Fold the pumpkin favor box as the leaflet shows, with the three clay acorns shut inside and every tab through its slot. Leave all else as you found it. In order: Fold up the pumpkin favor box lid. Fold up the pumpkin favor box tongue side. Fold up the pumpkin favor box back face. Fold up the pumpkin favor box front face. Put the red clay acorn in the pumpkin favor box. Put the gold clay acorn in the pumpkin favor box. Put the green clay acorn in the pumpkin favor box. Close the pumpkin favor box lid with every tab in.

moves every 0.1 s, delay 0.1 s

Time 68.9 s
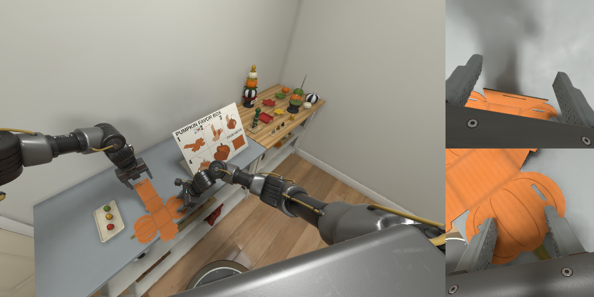C546 R444679322435574485477500597054e546624310 L401660341500600500577500564081e378558294

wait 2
L500491500
L501482500500500500497
L504480495
L508487491
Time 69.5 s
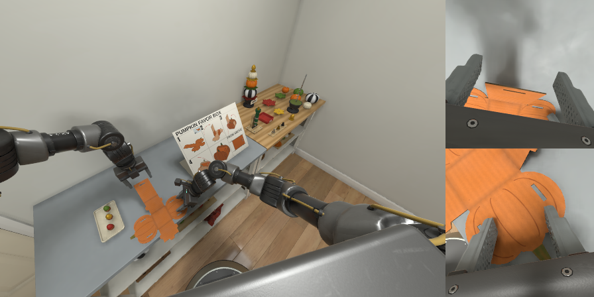C546 R444679322435574485477500597054e546624310 L401655341500600500577500564078e377554293

L506498492500500500497
L503507496
L501507499499500500500
hold
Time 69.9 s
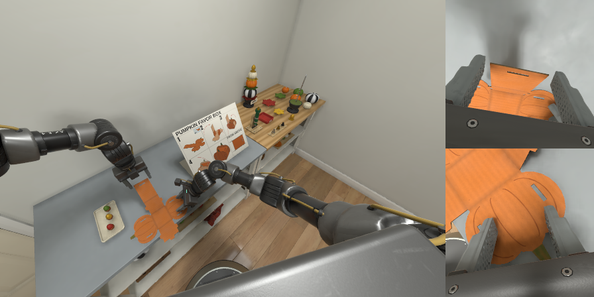C546 R444679322435574485477500597054e546624310 L403655338500600500577500564075e376554293

L500500500
L500500500500500500497
hold
L500501500500500500497
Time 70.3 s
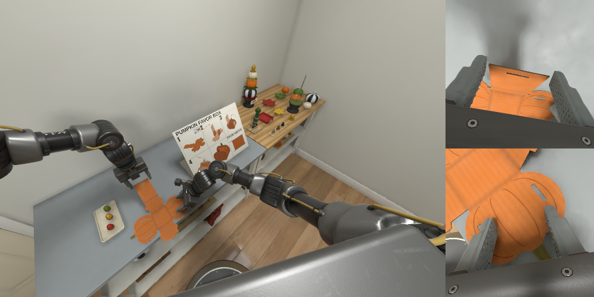C546 R444679322435574485477500597054e546624310 L403655338500600500577500564072e377555293

hold
L500500500500500500497
hold
L500500500500500500497
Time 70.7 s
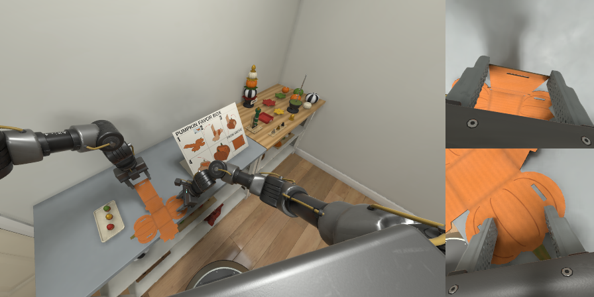C546 R444679322435574485477500597054e546624310 L403655338500600500577500564066e377555293

hold
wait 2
L502496497
L506492493
L508488490
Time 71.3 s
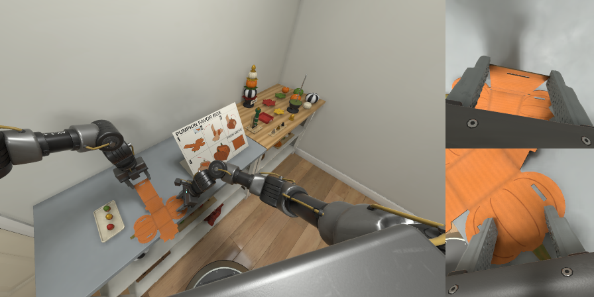C546 R444679322435574485477500597054e546624310 L404654337500600500577500564065e376553292

L511485487
L514484483
L518484479e496487496
L522485474e499487498
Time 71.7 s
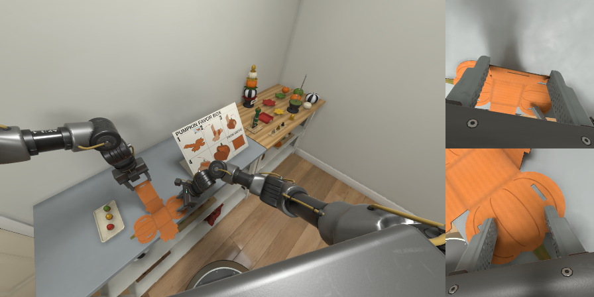C546 R444679322435574485477500597054e546624310 L409648330500600500577500564065e374549290

L525487469
L527491468500500500500
L527497467501500501500
L528502467501500502500
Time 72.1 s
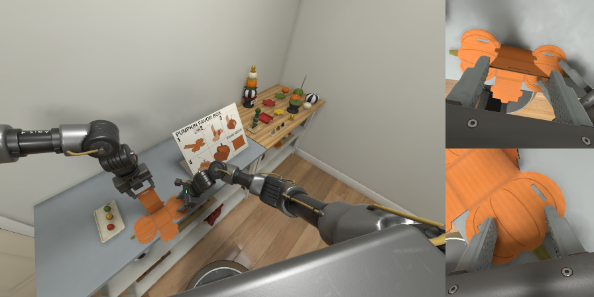C546 R444680322435574485477500597054e546624310 L420644317499600501577500564065e374547291

L527506468502500502500
L526512468502500502500
L525517470502500502500e525512518
L524522472502500502500
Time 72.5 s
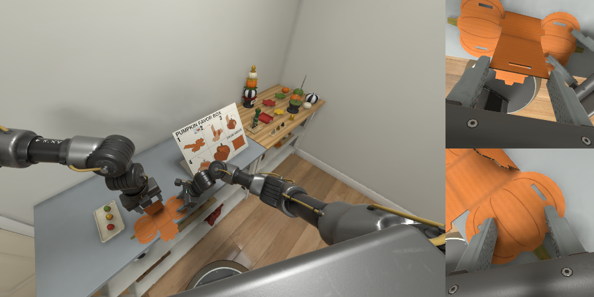C546 R444680322435574485477500597054e546624310 L432647304495600505577500564065e383551297

L521524475502500502500
L517523480
L512519486
L506510493500500500500
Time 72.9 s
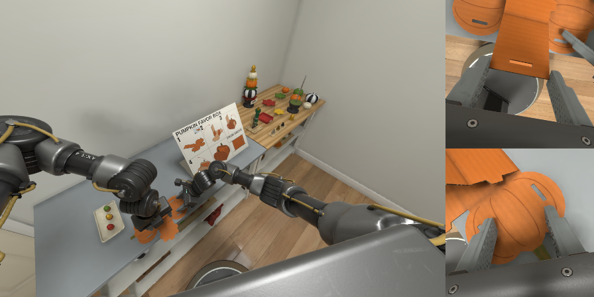C546 R443680322435574485477500597054e546624310 L440657294493599508577501564065e394561303

L502503498500500500516
hold
hold
hold
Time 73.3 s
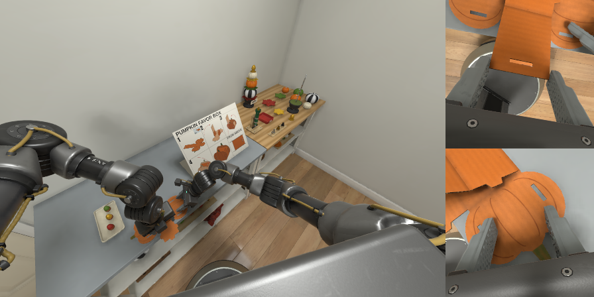C546 R444680322435574485477500597054e546624310 L441658293493599508577501564073e395562304

hold
hold
hold
hold
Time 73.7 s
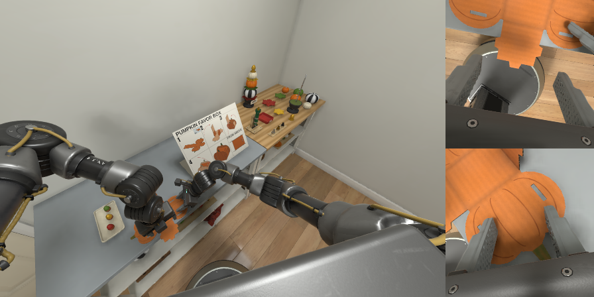C546 R444680322435574485477500597054e546624310 L441658293493599508577501564081e395561303

hold
hold
L501510498499500499500
L502521496498500498500
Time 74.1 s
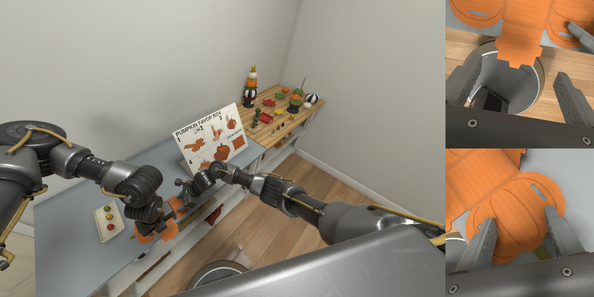C546 R444680322435574485477500597054e546624310 L441659293493599508577500564081e394563303

L503532494497500497500
L505538494496500496497
L505537494496500496500
L504532495497500497497e495526491
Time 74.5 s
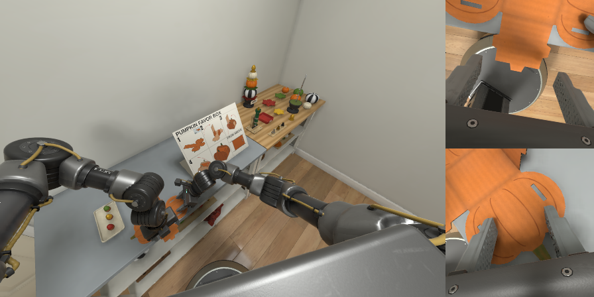C546 R444680322435574485477500597054e546624310 L442671291497600503577500564078e392573300

L502523497e498518494
L501515498500500499500e499511496
L501508500
L500503500
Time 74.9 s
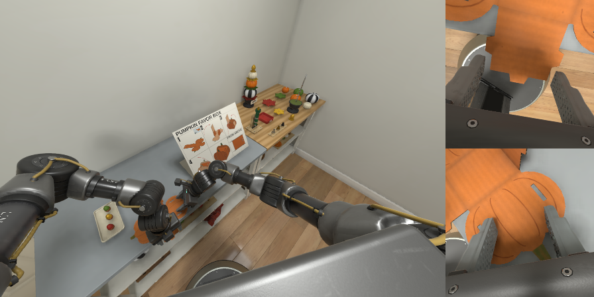C546 R444679322435574485477500597054e546624310 L443682289500600500577500564075e391582297

hold
L500499500500500500497
hold
hold
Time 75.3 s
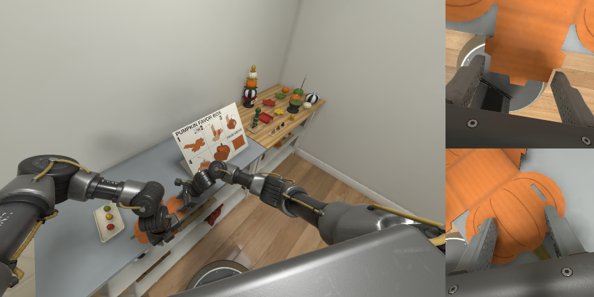C546 R444679322435574485477500597054e546624310 L443682289500600500577500564074e391582297

L500500500500500500497
hold
L500500500500500500497
hold
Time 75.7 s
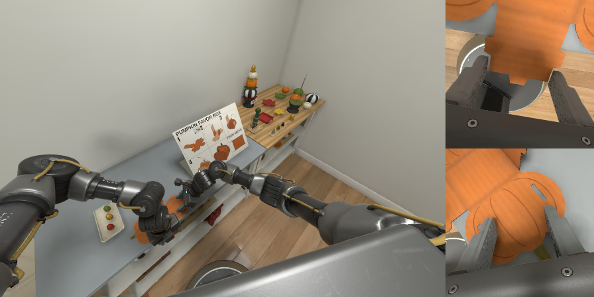C546 R444679322435574485477500597054e546624310 L444682289500600500577500564066e391582297

L500500500500500500497
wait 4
L500497501
L499494501
L499492501
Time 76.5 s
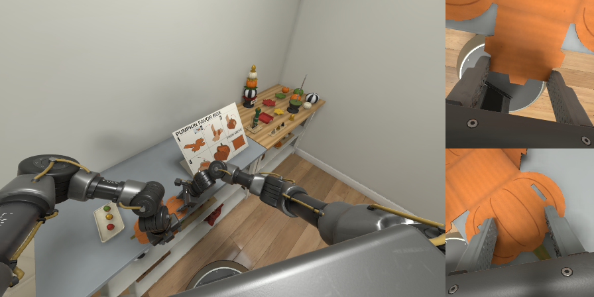C546 R444679322435574485477500597054e546624310 L444681289500600500577500564065e391581297

L499492501
L499492502
L498491502
L497489503
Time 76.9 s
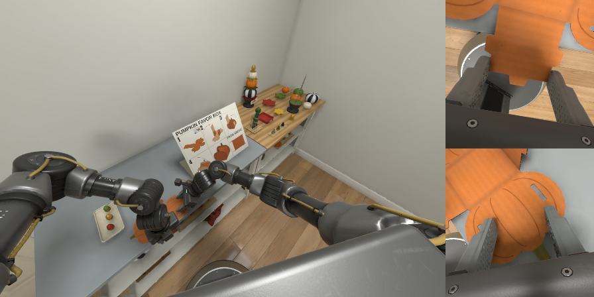C546 R444679322435574485477500597054e546624310 L443678289500600500577500564065e390579298

L496487505
L494485507
L491484511
L489485513
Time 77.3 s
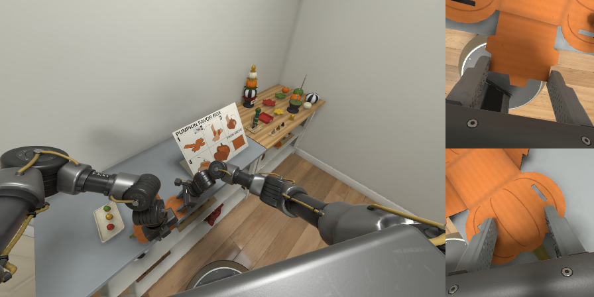C546 R443679322434574485477500597054e546624310 L441672292500600500577500564065e387573298

L487487516
L485490517
L485494518
L484498519502500502500
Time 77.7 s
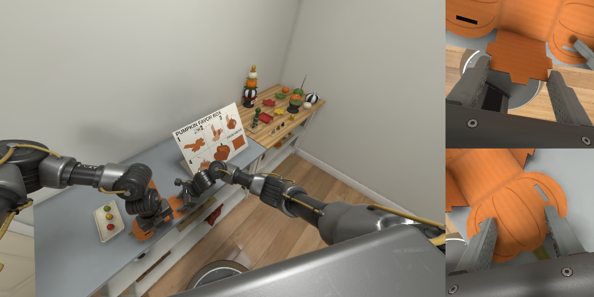C546 R443679322434574485477500597054e546624310 L435667299500600500577499564065e382567295

L483503520504500504500e497496499
L484507519505501505500e501499501
L486511517506501505500e505503502
L489514514505500505500
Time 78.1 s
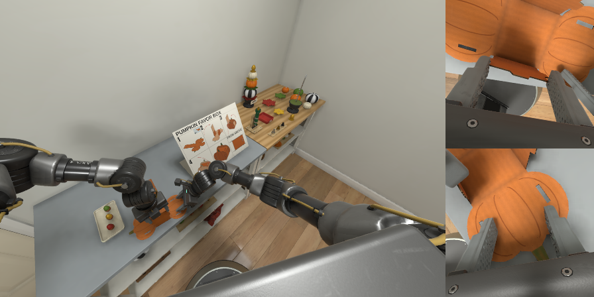C546 R444679322434574485477500597054e546624310 L429668307495600506577500564065e381566295

L491515511504500504500
L495511505
L498506501500500500516
hold
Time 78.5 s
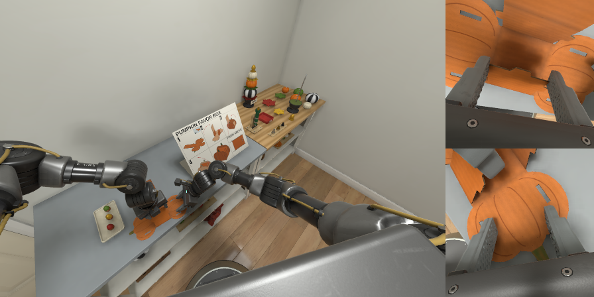C546 R443679322434574485477500597054e546624310 L425672311491599511577500564065e382569295

hold
hold
hold
hold
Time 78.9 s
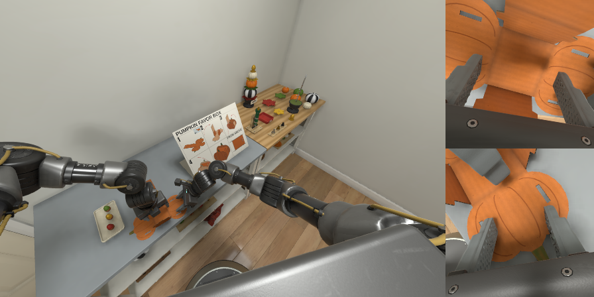C546 R444679322435574485477500597054e546624310 L425673311491599511577500564081e382569295

hold
hold
hold
L496498495503504500500
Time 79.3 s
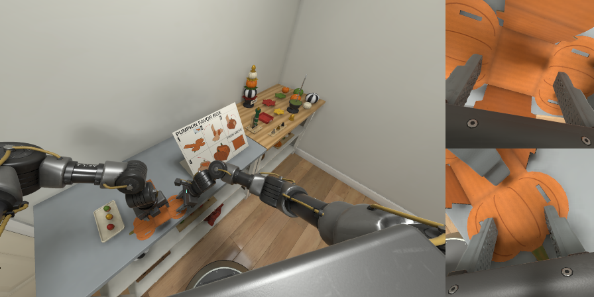C546 R444679322435574485477500597054e546624310 L425673311491599511577500564081e382569295

L490496490505508500500
L483495486507512499500
L479496484509515498500
L476499482510516498500
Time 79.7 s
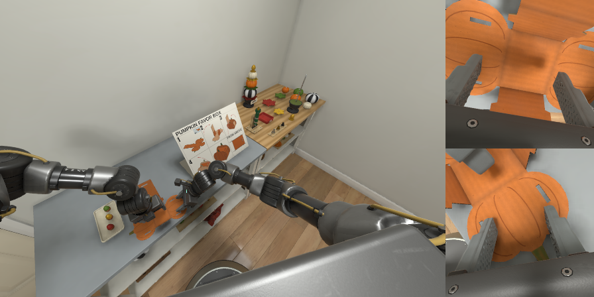C546 R443679322434574485477500597054e546624310 L420671306494598520585494553081e370569286

L475501482510515498500
L477501483510515498500
L479501485510515499505
L483501489510516499500
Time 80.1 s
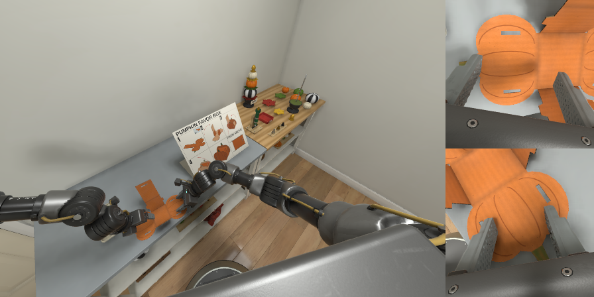C546 R444679322435574485477500597054e546624310 L410671299503594534594486531081e352573261

L488501494510516498510
L493502498510516498500
L497502500510516498505
L499502500510515498500
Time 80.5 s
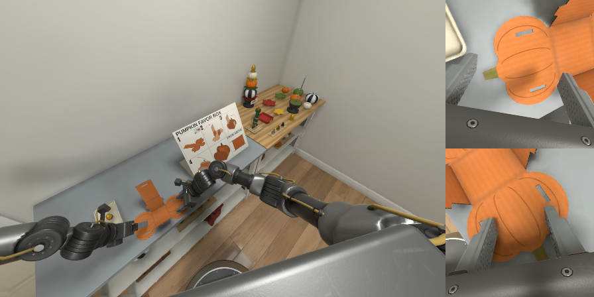C546 R444679322435574485477500597054e546624310 L406672296514588545598482506096e345576242

L500502500511515498505
L499502500511516498500e497502482
L499502500510516498504
L500502501510516498500
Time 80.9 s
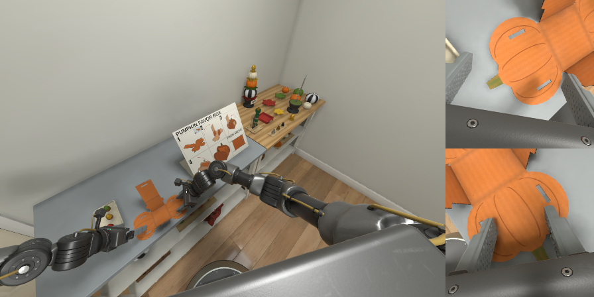C546 R444679322435574485477500597054e546624310 L405673296525582552597481484101e343577235

L501502500510516499503
L502502501510515499500
L504502502510515498500
L506502504510516498500
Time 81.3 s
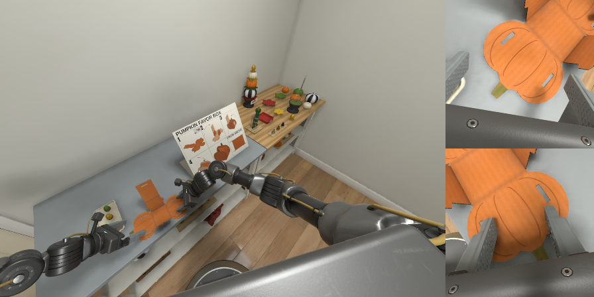C546 R444679322435574485477500597054e546624310 L406674296541572556589484456108e343578231

L507503504510515498500
L508503505509515499500
L508502506509515499500
L509502507510516498500
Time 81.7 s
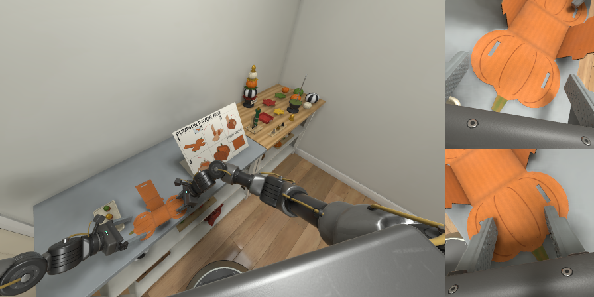C546 R444679322435574485477500597054e546624310 L408675297554564555577489438108e344580232

L510503507510515498500
L515504510508513499500
L520504513507511499500
L524504517504507500500
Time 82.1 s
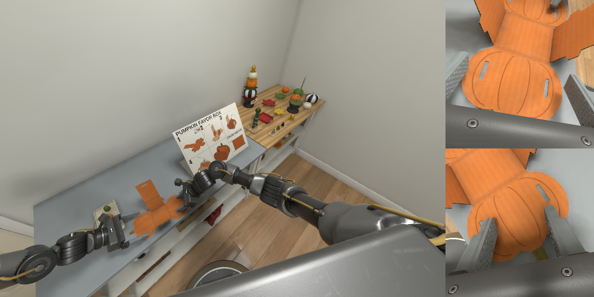C546 R444680322435574485477500597054e546624310 L414676302568554549560498420108e347585240

L527504519501503500497
L529503520500500500496
L528502519
L522501515
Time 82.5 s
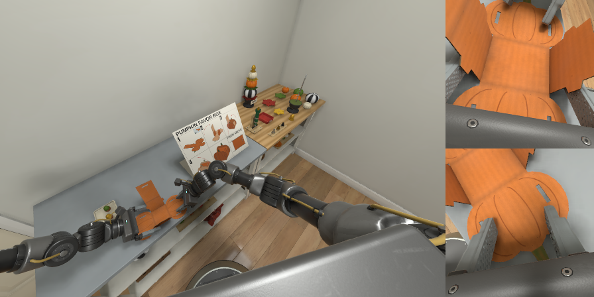C546 R444679322435574485477500597054e546624310 L426678309570553548556500417104e352590249

L514501510500500500497
R501499501 L506504504
R501495501 L502506501500500500497
R500487500
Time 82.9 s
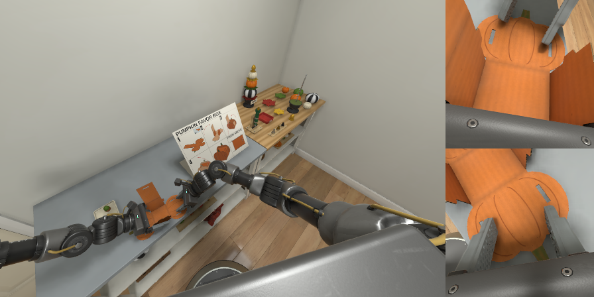C546 R444679322435574485477500597054e546624310 L431679313570553548556500417098e354592252

R500483500 L500501500500500500497
R500488500
L500501500500500500497
hold
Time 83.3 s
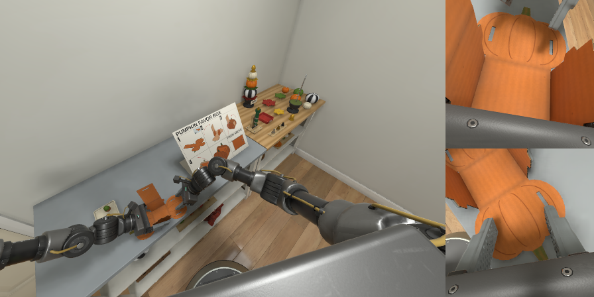C546 R444674322435574485477500597054e547623312 L431679313570553548556500417096e354593252

L500501500500500501497
hold
L500501500500500500497
hold
